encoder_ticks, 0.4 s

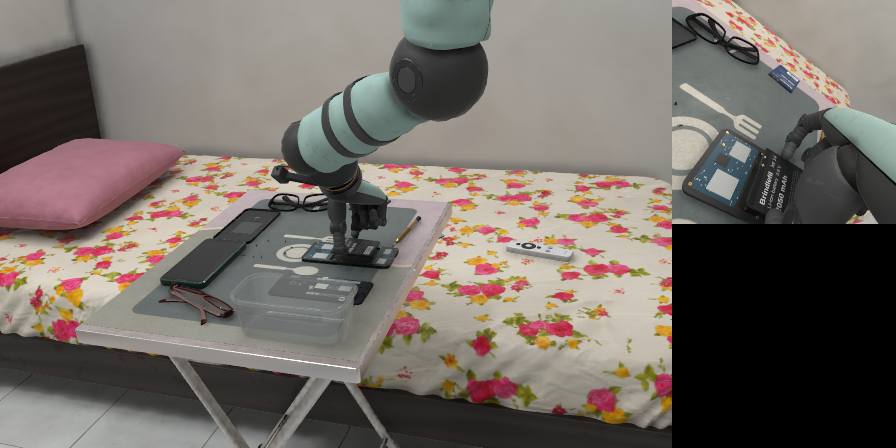R joints -51 0 71 48 -42 25, 351 181 19, 1 0 -100, 96 -27 1, 32, tips 15 14 111, 24 78 112, 5 44 66, -12 41 58, -27 39 53. Torso joints 278. Base. Camera -760 -7 521, 91 17 -38, 16 -98 -6
1472,2043,2851,2593,1574,2327,32,15,14,111,24,78,112,5,44,66,-12,41,58,-27,39,53,278,0,0,2048

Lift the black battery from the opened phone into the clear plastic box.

1470,2040,2864,2600,1568,2318,17,17,18,110,24,74,111,5,44,66,-12,42,58,-27,40,53,278,0,0,2048
